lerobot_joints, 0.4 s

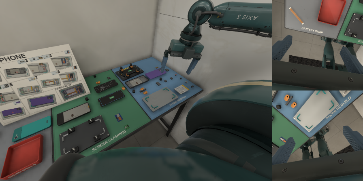R joints 15 108 -5 119 -68 86 -123, 335 -398 222, 5 7 -100, -52 -85 -9, 110. L joints 106 72 -77 116 -72 112 -132, 356 326 273, 0 0 -100, 0 -100 0, 110. Torso joints 403. Base. Head -32 45. Camera 99 -43 482, 60 -37 -71, -53 -85 0
{"right_j1.pos": 14.6, "right_j2.pos": 108.1, "right_j3.pos": -5.4, "right_j4.pos": 118.6, "right_j5.pos": -67.5, "right_j6.pos": 85.6, "right_j7.pos": -122.9, "right_grip.pos": 100, "left_j1.pos": 105.5, "left_j2.pos": 72.2, "left_j3.pos": -77.0, "left_j4.pos": 116.3, "left_j5.pos": -72.4, "left_j6.pos": 112.4, "left_j7.pos": -131.8, "left_grip.pos": 100, "t1.pos": 403.2, "forward.pos": 0.0, "left.pos": 0.0, "turn_left.pos": 0.0, "pan.pos": -31.8, "tilt.pos": 44.9}

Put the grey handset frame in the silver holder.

{"right_j1.pos": 32.1, "right_j2.pos": 101.5, "right_j3.pos": -22.9, "right_j4.pos": 116.8, "right_j5.pos": -71.0, "right_j6.pos": 88.1, "right_j7.pos": -108.7, "right_grip.pos": 100, "left_j1.pos": 105.5, "left_j2.pos": 72.2, "left_j3.pos": -77.1, "left_j4.pos": 116.3, "left_j5.pos": -72.4, "left_j6.pos": 112.3, "left_j7.pos": -131.8, "left_grip.pos": 100, "t1.pos": 403.7, "forward.pos": -0.2, "left.pos": 0.1, "turn_left.pos": 0.0, "pan.pos": -31.6, "tilt.pos": 44.9}
